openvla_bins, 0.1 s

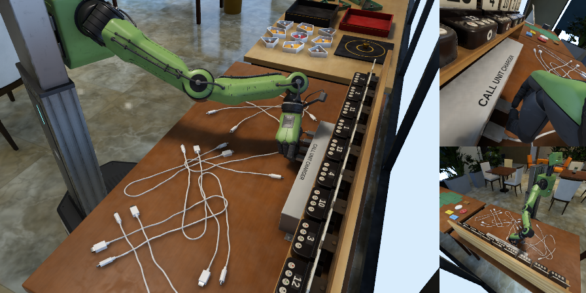R 227 35 1051, 19 82 54, -46 56 -69, 0, tips 17 38 105, 19 56 108, 6 44 67, -10 40 60. Base. Camera 1536, 1 -76 -65

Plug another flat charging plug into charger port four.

127 126 126 127 129 130 8 128 128 128 128 128 128 128 128 128 128 129 129 128 128 128
